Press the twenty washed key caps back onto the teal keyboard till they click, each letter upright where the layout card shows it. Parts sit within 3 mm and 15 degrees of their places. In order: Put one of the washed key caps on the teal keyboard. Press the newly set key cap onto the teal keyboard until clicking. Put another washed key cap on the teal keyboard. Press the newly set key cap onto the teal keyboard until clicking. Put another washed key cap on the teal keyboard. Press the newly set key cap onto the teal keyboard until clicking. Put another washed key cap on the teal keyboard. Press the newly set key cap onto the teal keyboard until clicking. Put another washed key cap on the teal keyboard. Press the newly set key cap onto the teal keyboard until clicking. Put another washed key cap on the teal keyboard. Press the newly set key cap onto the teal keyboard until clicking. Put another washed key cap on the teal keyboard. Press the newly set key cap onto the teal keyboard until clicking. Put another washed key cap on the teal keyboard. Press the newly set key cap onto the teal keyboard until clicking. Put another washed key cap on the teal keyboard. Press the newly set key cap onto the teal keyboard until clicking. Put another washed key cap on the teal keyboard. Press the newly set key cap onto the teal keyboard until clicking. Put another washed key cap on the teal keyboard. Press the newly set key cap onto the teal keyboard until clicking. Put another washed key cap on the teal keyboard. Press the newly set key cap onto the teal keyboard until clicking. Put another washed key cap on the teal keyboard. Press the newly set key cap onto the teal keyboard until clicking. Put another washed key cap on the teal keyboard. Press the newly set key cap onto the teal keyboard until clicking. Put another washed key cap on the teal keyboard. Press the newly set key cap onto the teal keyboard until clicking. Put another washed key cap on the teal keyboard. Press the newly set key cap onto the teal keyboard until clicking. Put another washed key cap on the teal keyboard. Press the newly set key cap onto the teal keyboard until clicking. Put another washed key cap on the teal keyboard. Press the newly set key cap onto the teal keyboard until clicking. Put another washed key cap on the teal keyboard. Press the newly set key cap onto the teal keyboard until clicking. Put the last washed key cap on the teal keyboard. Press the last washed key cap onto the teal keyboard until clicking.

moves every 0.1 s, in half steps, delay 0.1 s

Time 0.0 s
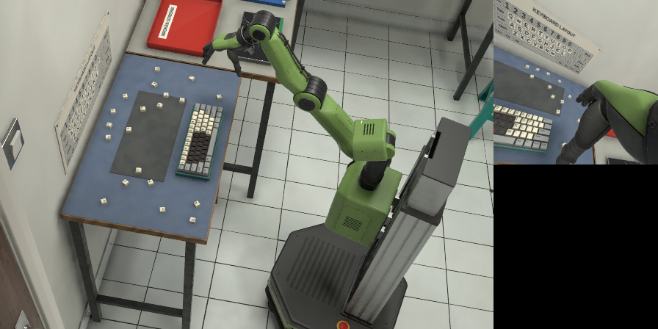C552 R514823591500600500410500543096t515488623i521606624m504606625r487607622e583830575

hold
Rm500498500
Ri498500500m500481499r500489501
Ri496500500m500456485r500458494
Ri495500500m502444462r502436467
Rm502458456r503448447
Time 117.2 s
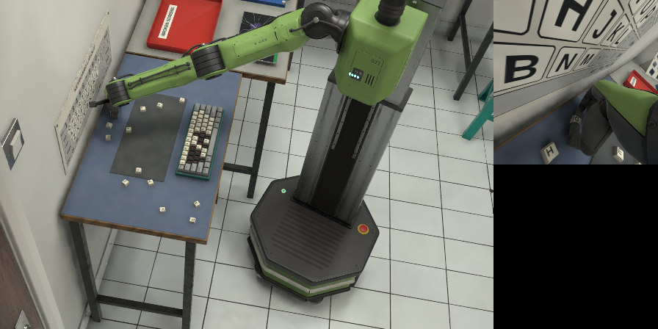C552 R427881589500600500473500596004t518532607i518560609m506543570r490540562e503805576

R500500500
R500490500m500500497r500500497e502492501
R500478500e502480501
R500472500m500500497r500501498e502472501
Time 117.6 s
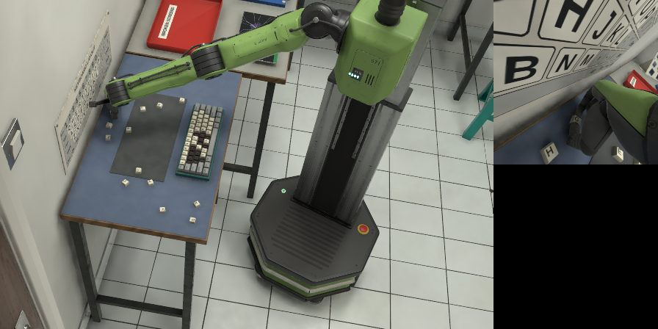C552 R427880589501600500473500596004t518532607i518560608m506543567r490540559e503805576

R502480501e502480501
Re502490501
Rm500501498r499501499
hold
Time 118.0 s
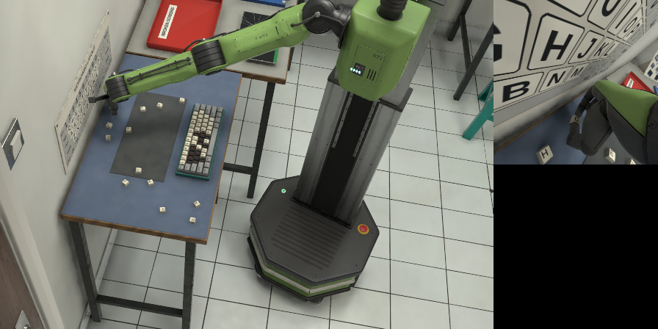C552 R428876589500600500473500596004t518532607i518560608m506543564r490541557e503801576

hold
Rm500501500r500501499
R502494496503498499500
R507490492507498499500
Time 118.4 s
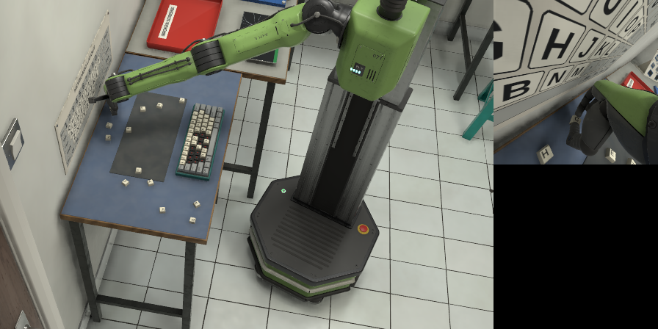C552 R427876589501600501473500596005t518532607i518560608m506545563r490543556e503801576

R514486483511494497500
R524480470515488497500
R534480459515482497500
R540484451513478498500
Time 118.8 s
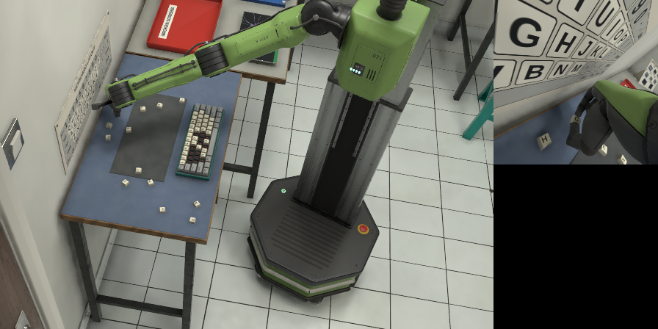C552 R432872583502599510465491593005t518532607i518560608m506545563r490543556e508809582

R547490448510474499500
R553496449507472499500
R561500451504470500500
R568500455504468502500
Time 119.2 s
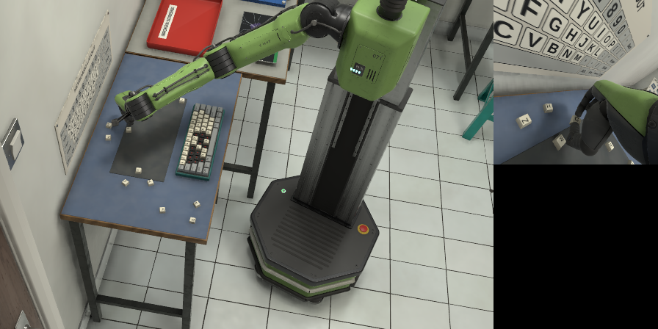C552 R441871574499599516449486585005t518532607i518560608m506545563r490543556e513815588

R574498456502466501500
R580494457500466500500
R586490460498464499500
R589488462496462498500
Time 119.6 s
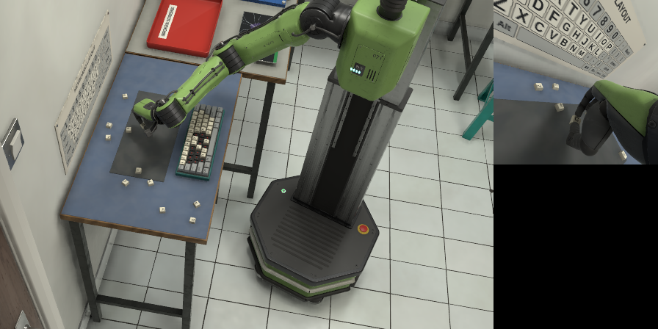C552 R457870566494598517430484570005t518532607i518560608m506545563r490543556e520821599

R590488465496462495500
R590490469494462494500
R590494474492462493500
R591498479492462493500
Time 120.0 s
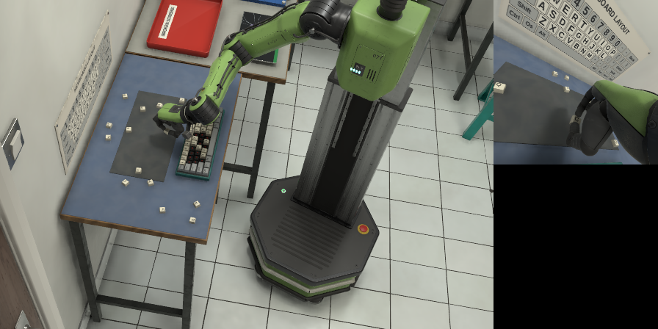C552 R476867559492599512413487548005t518532607i518560608m506545563r490543556e527822611

R589504483490462492500
R586510485490464490500
R572518489490468490500
R549524493491476491500
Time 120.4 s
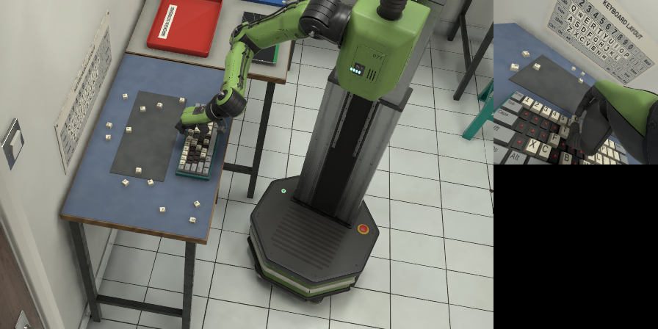C552 R495868556496600504403495524005t518532607i518560608m506545563r490543556e533821621

R528520495495486493500
R512512495497494496500
R504504497
hold
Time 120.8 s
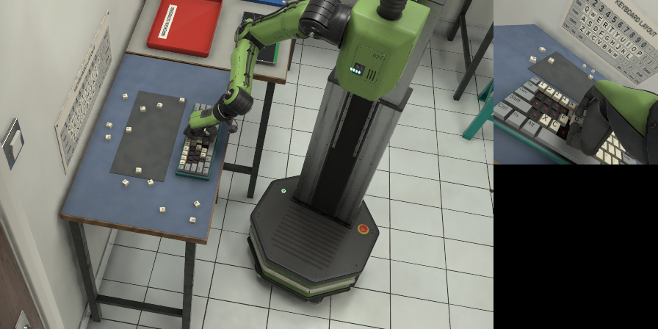C552 R500871555499600500401499515005t518532607i518560608m506545563r490543556e537821626

hold
R500504500
R498506499501498498500
R498506499
R500506500
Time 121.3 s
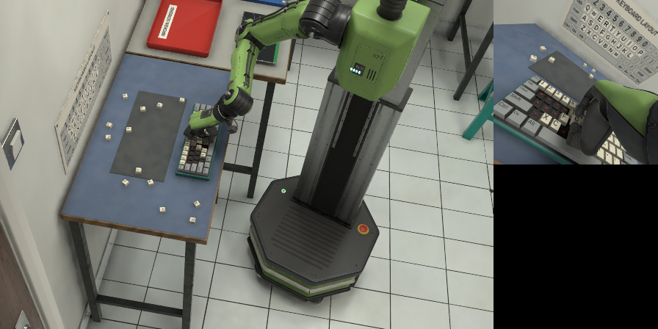C552 R500872556499600500401499515005t518532607i518560608m506545563r490543556e537821626

R500506500500498500500
R500506500
hold
R500500500500500500500
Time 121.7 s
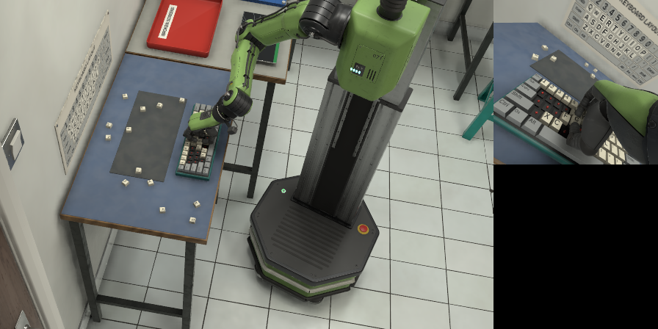C552 R500873555500600501401500513005t518532607i518560608m506545563r490543556e538821626

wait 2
R502500501
R503500499t499503498i501495498
R503500499t500501499i500498499
Rt500499500i500501500
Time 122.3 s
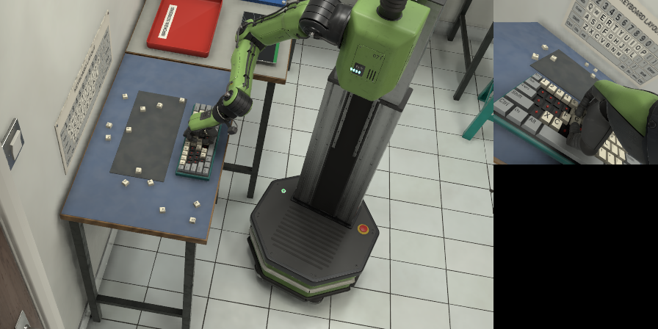C552 R500873555500600501401500513005t518532607i518560609m506545563r490543556e538821626

Rt500497501i499502500
Rt500496500i500504500
Ri500505500m500499502r500499502
Rt500499500
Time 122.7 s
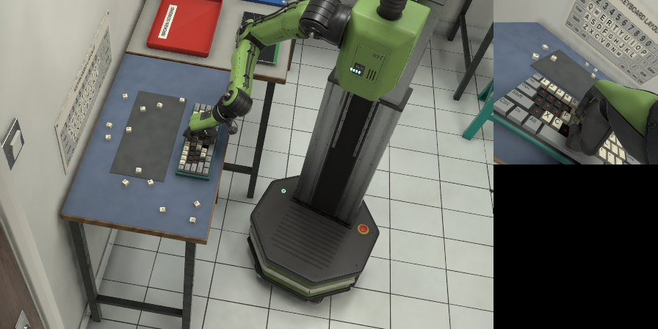C552 R500873555500600500401500513010t518529607i518562608m506545563r490543556e538821626

hold
Rt500501500
R500496500
R502492501
R518494501499500497500m500500503r500499503
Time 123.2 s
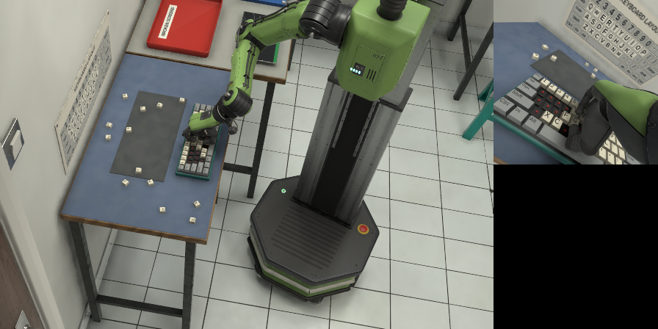C552 R500873556500600501401500513011t518529607i518565608m506544565r490542558e538821626

R532498499497498496500i500499500m500500506r500499505
R527502501496498495500m500500506r500499506
R512506500m500500506r500499505
R503510499499498497500
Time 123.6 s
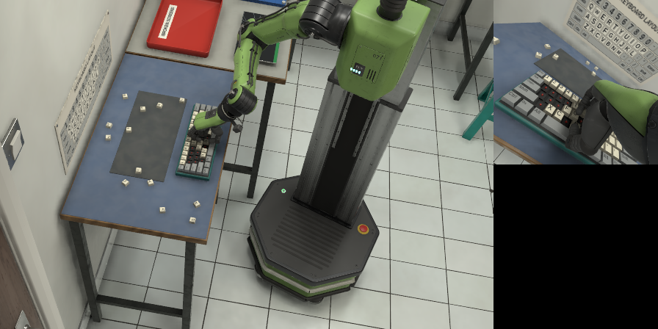C552 R505872556502600499401502512010t518529607i518565608m506544571r490541563e540821627

R500510500
R500510500m500500501r500500501
R500514500
R500512500499500497500i499500501
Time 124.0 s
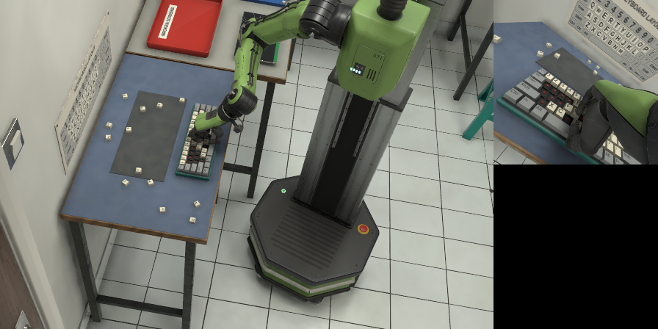C552 R505874556502600498401503512010t518529607i518564607m506544574r490540566e540822627

hold
hold
hold
R502492501502500501500
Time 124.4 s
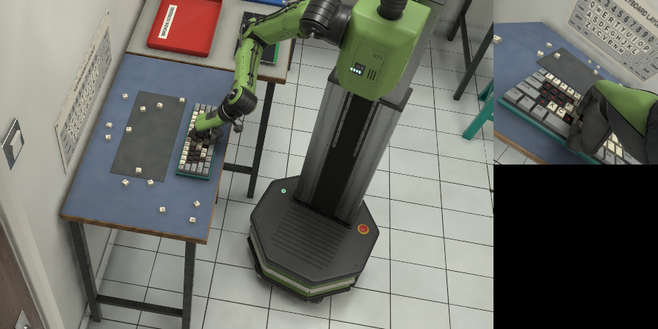C552 R505874555502600498401503512010t518529606i518565607m506544574r490540566e540821628

R499474502503502504500t499495500i499505502
R485468499502512505500t499492501i499508500
R468476496503522506500i499506499
R450488495504530505500t500497500
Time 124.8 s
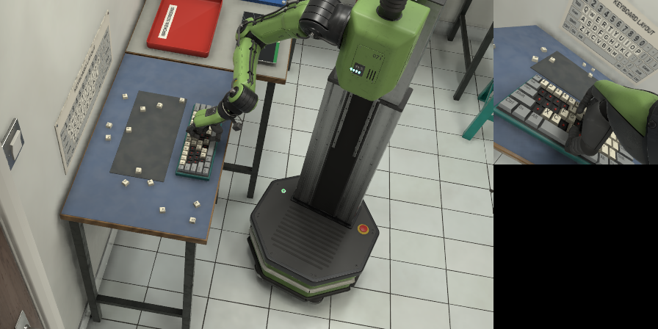C552 R501869555499600499402499519020t517523607i517571608m506544574r490540566e537821625

R440496497504536505500
R435498498504538505500
R433498502504538505500
R432496504504538505500
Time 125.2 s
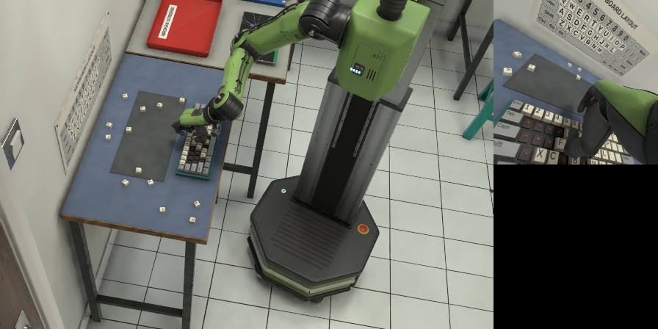C552 R488868555496600503411495545020t517522607i517571607m506544574r490540566e533825614

R432496504504538505500
R433498506505538503500
R433502509504538502500
R434506512503538504500
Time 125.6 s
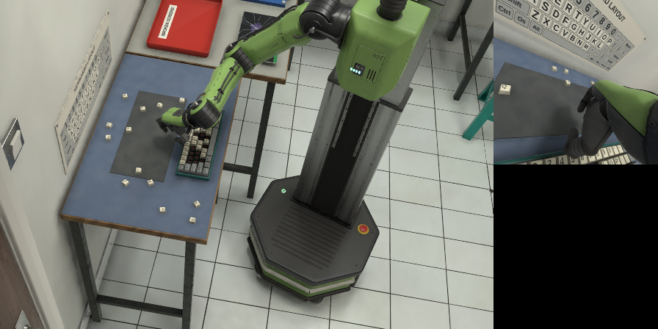C552 R476868556496600507425492565020t517522607i517571607m506544574r490540566e529826605

R435510515501536503500
R436510517501536503500
R435510519499538502500
R437508520500538500500
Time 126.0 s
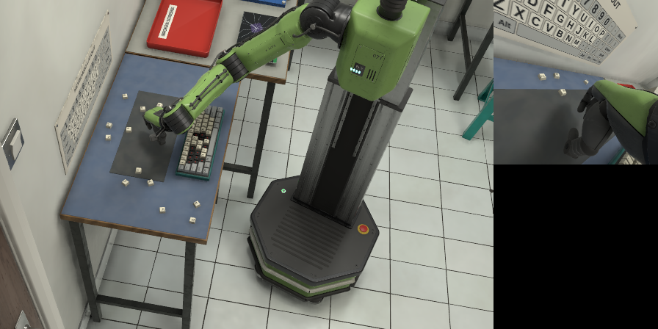C552 R462870559497600509445491583020t517522607i517571607m506544574r490540566e523824594

R439508524500538500500
R443506526497538501500
R446506528496536503500
R452510529495536502500
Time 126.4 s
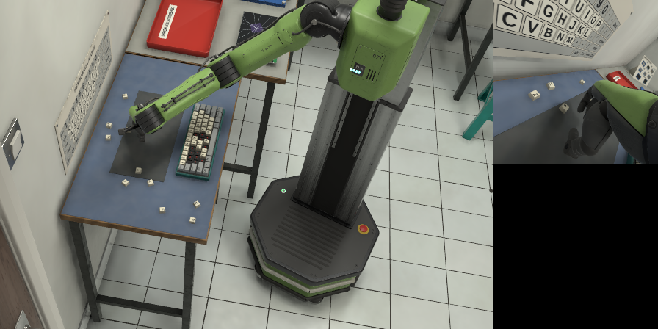C552 R448872564500600507474493596020t517522607i517571607m506544574r490540566e514817580

R463516530493536501500
R478518524493528501500
R491516516496520500500
R498508508497510501500
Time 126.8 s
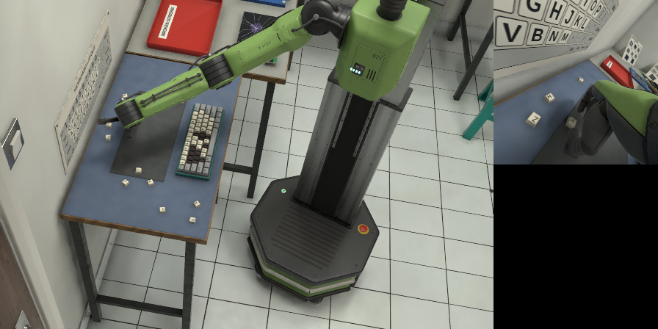C552 R442876569501600503495497600020t517522607i517571607m506544574r490540566e509810571

hold
hold
hold
hold
hold
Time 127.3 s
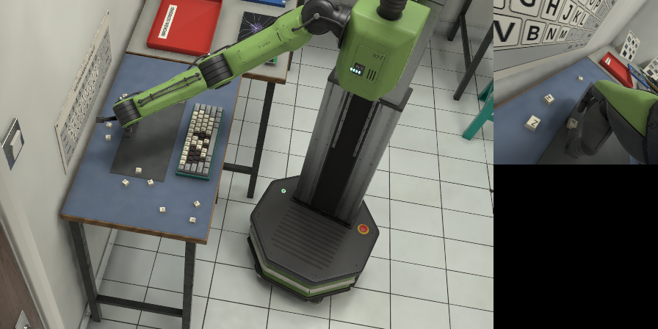C552 R442876569501600502496498600020t517522607i517571607m506544574r490540566e509809571

R502500501
hold
R503500499500500500500
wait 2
R500504500t500505500i500496501
R501510503498498499500
R501514503i500495500
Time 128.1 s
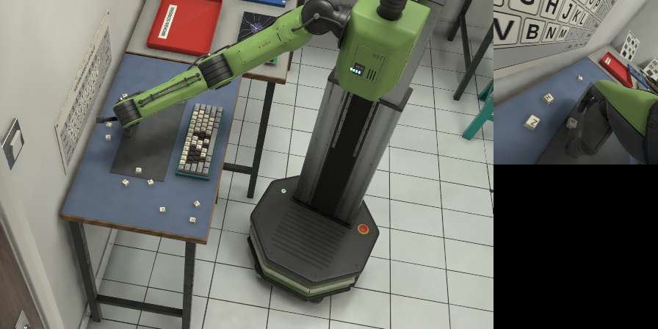C552 R443877569501600503496497600019t517523607i517571608m506544574r490540566e509810571

R500514500496498498500i500497500
R501510498t500501500
R500506500t500498499i500499499
Rt500501498i501496498m500500499r500500499
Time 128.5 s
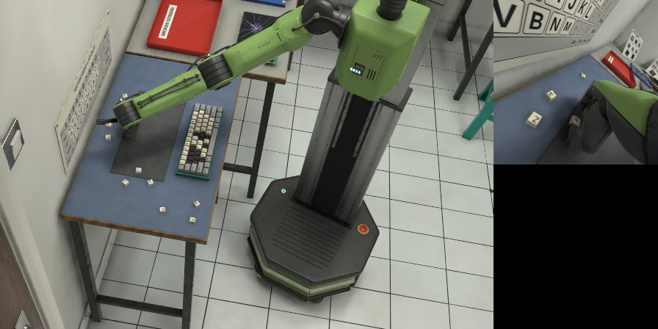C552 R443880569502600501495499600013t517528607i517566608m506544574r490540566e509809570

Rt500500499i500499499m500500501r501500500
R500500500t500503499i500497499m500500499r500500499
Rt500504501i500496501m500500501r500500501
hold
Rt500503501i500496501
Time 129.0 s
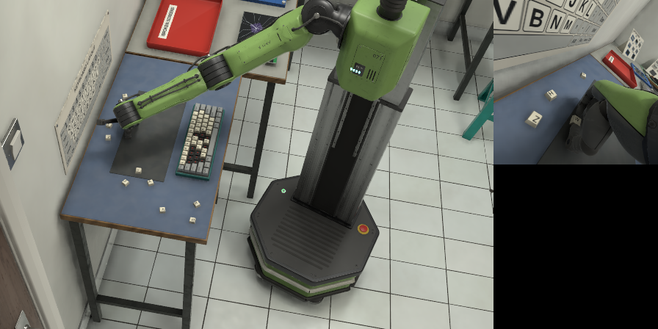C552 R442880570502600501495499600008t517530606i518562607m506544574r490540566e509809570

Rt501503500i501495500
Ri501495500
Rt500499499i500499499
Rt500502498i500497498m500500498r500500498
Rt500504498i500496497m500500497r500500497
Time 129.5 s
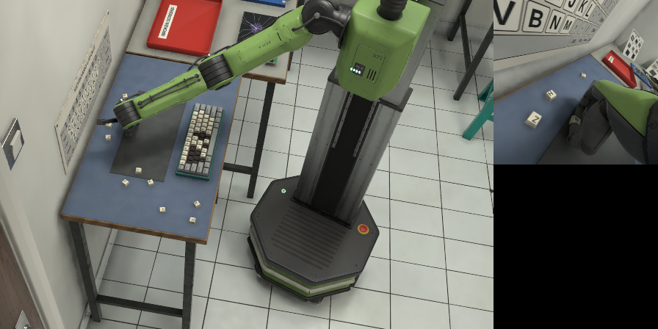C552 R443880570502600501495499600005t517531606i518559608m506544574r490540566e509809570

Ri501496498m500500497
Rt500504498i501494498m500500497r500500497
Rt500504498m500500497r500500497
Ri501494497m500500497
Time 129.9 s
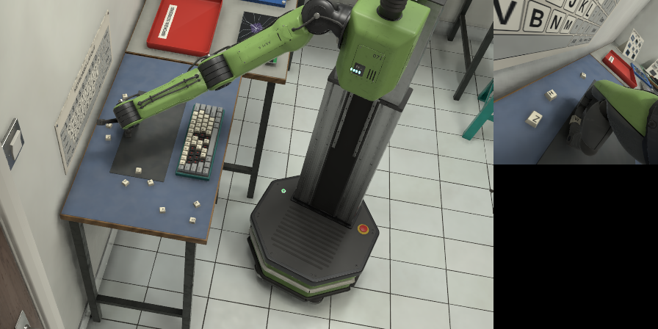C552 R443880569502600501495499600005t518532607i518560608m506544571r490540563e509809570

Rm500500497r500500497
R500496500
R500484500m500500497r500501497e499482497
R500468500e499464497
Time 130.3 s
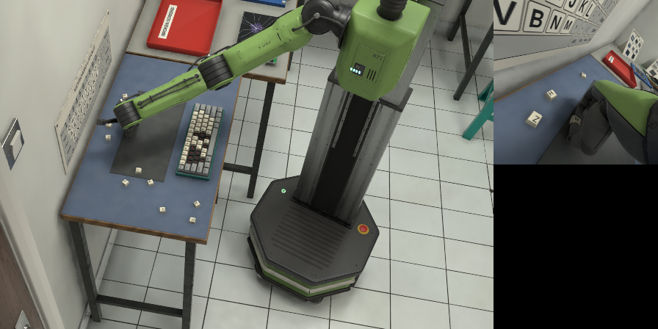C552 R443880569502600501495499600005t518532607i518559608m506544567r490540560e509809570

R502452501m500500497r500501498e500454500
R503444499e499454502
R502444501e499454502
R502452501m500501499r500501499e500454500
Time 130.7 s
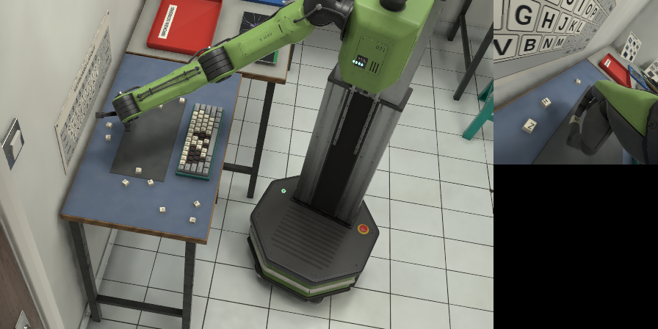C552 R442869569502600501495499600005t518532607i518559608m506544564r490541557e509798570

R502454501e500454500
R503460499e499454497
R503472499e500460496
Re500480496
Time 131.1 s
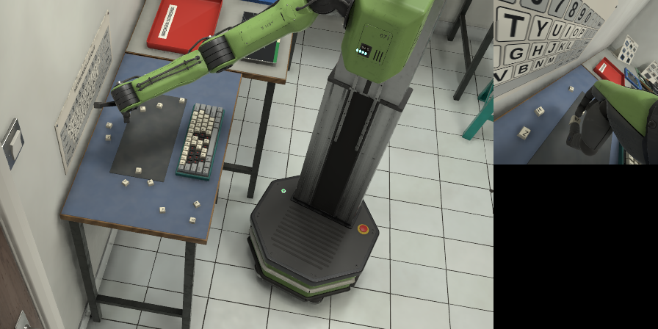C552 R443860570502600501495499600005t518532607i518559608m506545563r490542556e509789570

hold
hold
hold
hold
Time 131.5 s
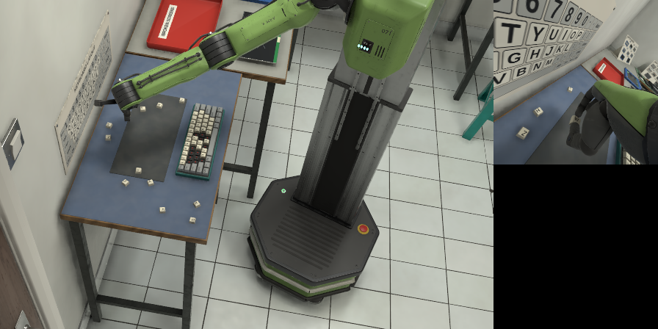C552 R443860569502600501495499600005t518532607i518559608m506545563r490542556e509788570

R506502497502494501500
R513510493504486500500
R524518493508476502500
R535520494508470502500
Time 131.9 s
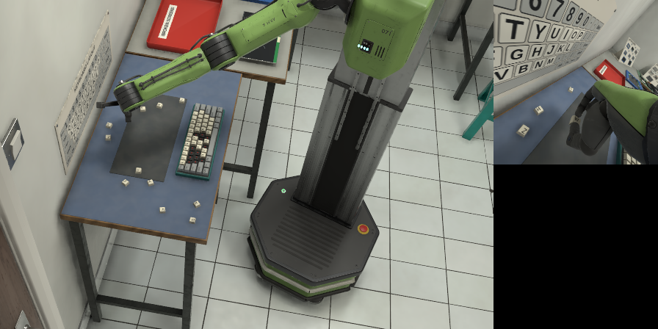C552 R444861569502600503488497599005t518532607i518559608m506545563r490542556e512793574

R544520494508466502500
R548518496505466503500
R553516499504466502500
R555514500504464502500
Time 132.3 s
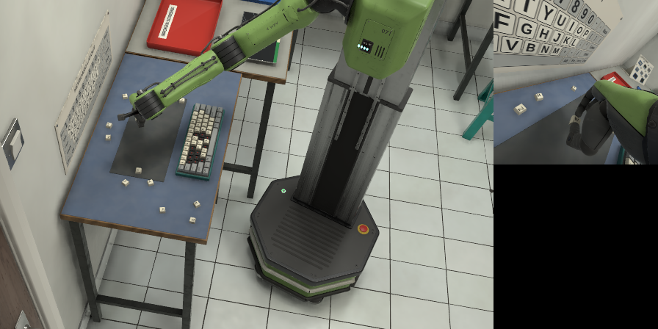C552 R452864568499600508467492594005t518532607i518559608m506545563r490542556e519801584

R555512503502464501500
R556510506500464500500
R558508507500464500500
R559506509498464499500
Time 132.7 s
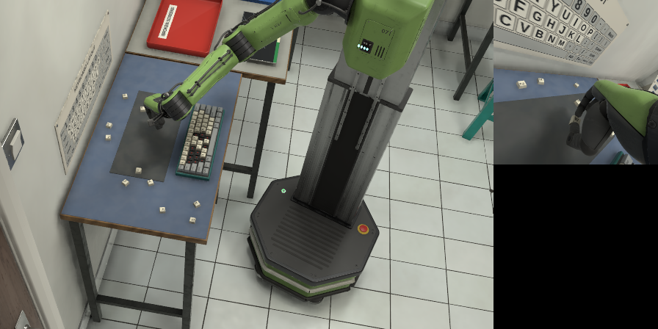C552 R464867569495599509444490582005t518532607i518559608m506545563r490542556e527806600

R560506512498464499500
R560504512498466499500
R559502514496466498500
R560502515497464496500
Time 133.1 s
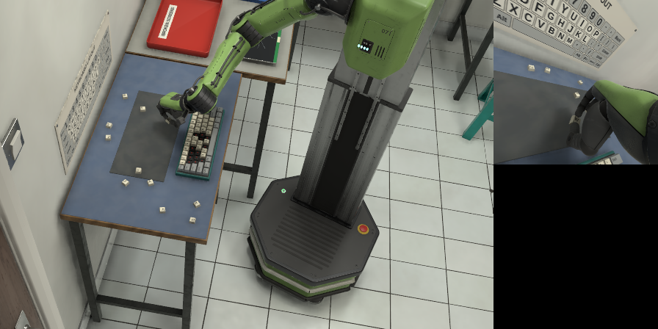C552 R478867572493600506422491562005t518532607i518559608m506545563r490542556e535802620

R561502518496464495500
R557500517496466495500
R545500513496474495500
R532500508497482496500
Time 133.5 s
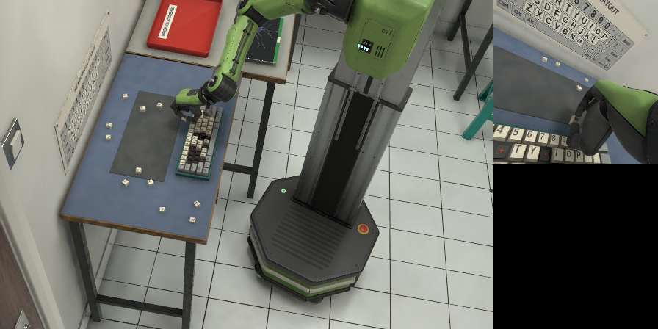C552 R490867576495600502409495541005t518532607i518559608m506545563r490542556e537794632

R518502505499490497500
hold
hold
R501500498
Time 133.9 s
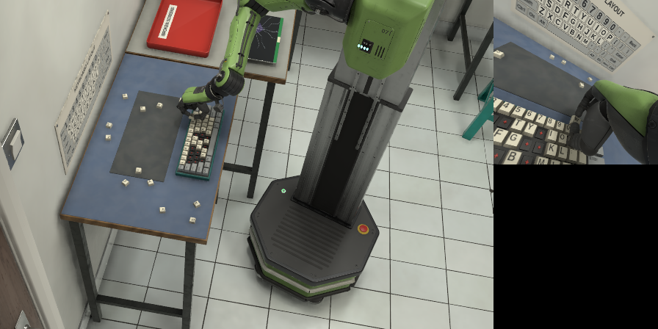C552 R493867577497600501406497535005t518532607i518559608m506545563r490542556e537792634

B500500501
B502500511
B506500528
R499500497 B511500547
B513501559
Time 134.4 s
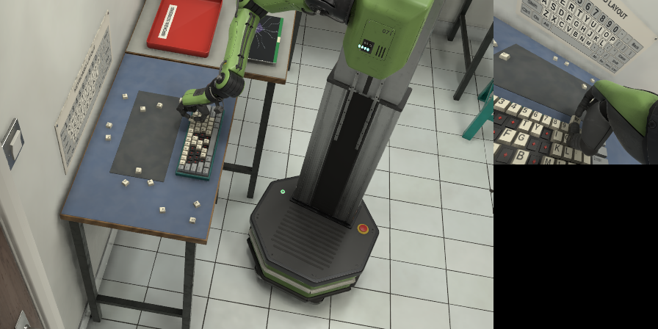C552 R492867572497600500405497533005t518532607i518559608m506545563r490542556e535792631

R499500493 B514501562
B512501555
B509500539
B504500519
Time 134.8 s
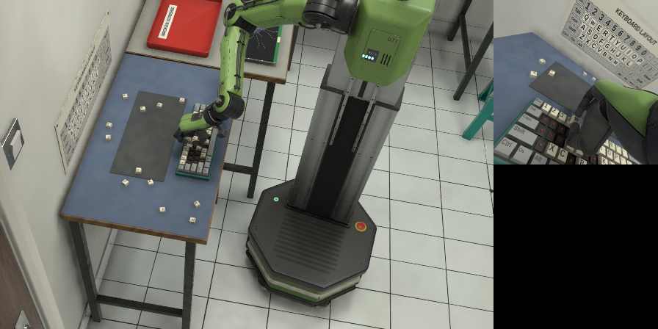C552 R492867545497600500402497517005t518532607i518559608m506545563r490542556e525793611

R502500505
R499500506
hold
hold
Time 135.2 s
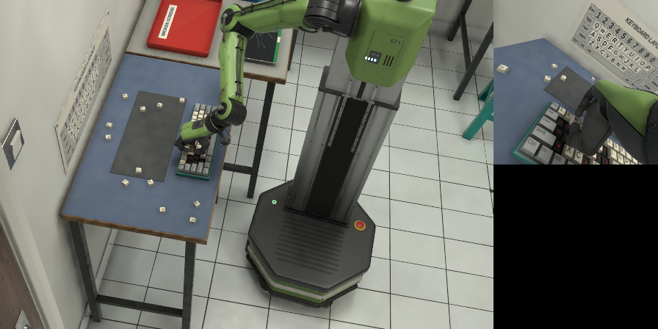C552 R493867541497600500401497514005t518532607i518559608m506545563r490542556e524792607

hold
hold
hold
R500508500
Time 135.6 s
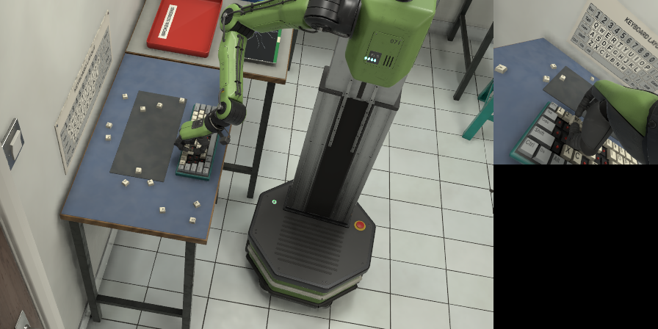C552 R493867541497600500401497514005t518532607i518559608m506545563r490542556e524792607

R500516500499500497500
R500520500500498496500
R500520500
R502516501
